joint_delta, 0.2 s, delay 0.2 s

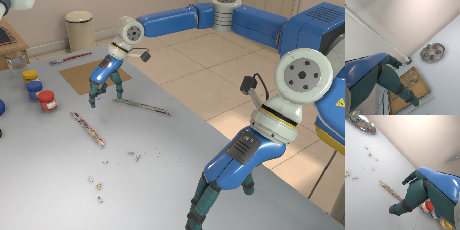R joints -8 91 6 83 97 -51 -11, 504 -619 122, 0 -1 -100, 100 -2 0, 50, tips 15 2 124, 15 91 125, 7 43 74. L joints 88 33 -53 91 57 -98 68, 610 -24 280, 0 0 -100, -100 0 0, 96, tips 15 12 123, 21 -106 124, 4 -106 125. Torso joints 491. Camera 878 190 692, -50 -64 -59, -79 61 1

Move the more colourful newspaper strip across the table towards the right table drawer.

R397519577546513521525501t500500500i500500500m500500501 L501499500499500500500500 T499
